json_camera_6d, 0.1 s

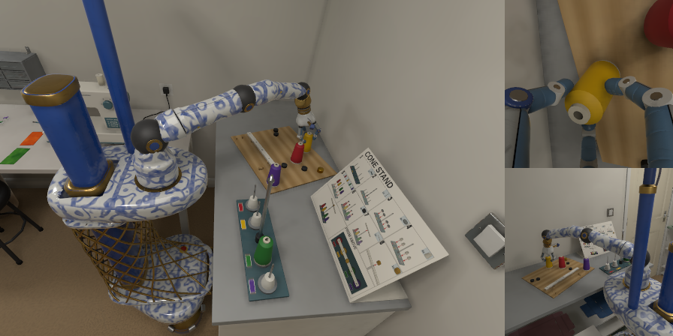R 278 -152 1230, 26 73 64, -91 -4 41, 41, tips 0 -28 146, 25 14 146, -24 14 146. Base. Camera 1603, 9 -75 -66
{"arm": {"position": [0.278, -0.152, 1.230], "rotation": [-0.323, 0.687, -0.650, -0.911, -0.039, 0.411], "gripper": 0.041, "thumb": [0.000, -0.028, 0.146], "index": [0.025, 0.014, 0.146], "middle": [-0.024, 0.014, 0.146]}, "base": [0.000, 0.000, 0.000]}

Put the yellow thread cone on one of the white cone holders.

{"arm": {"position": [0.278, -0.153, 1.230], "rotation": [-0.323, 0.688, -0.650, -0.911, -0.039, 0.411], "gripper": 0.025, "thumb": [0.000, -0.021, 0.143], "index": [0.015, 0.009, 0.142], "middle": [-0.016, 0.009, 0.142]}, "base": [0.000, 0.000, 0.000]}
